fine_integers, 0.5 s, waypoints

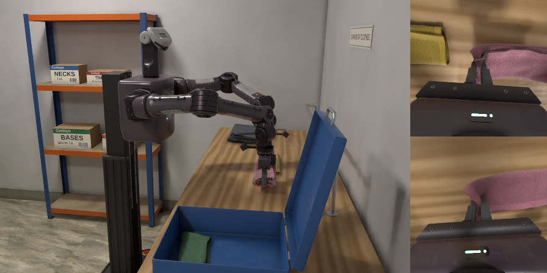R 572 -106 86, 2 8 -100, 0 100 8, 9. L 571 103 87, 2 -8 -100, 0 -100 8, 9. Base. Camera 616 -1601 674, -19 95 -26, 98 19 0
57228,-10578,8648,-2,31229,1284,895,57127,10315,8682,30574,65,270,923,0,0,0

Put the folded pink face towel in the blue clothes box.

55763,-10548,15544,-11,30938,1414,441,55731,10345,15456,30437,67,667,515,4,7,1
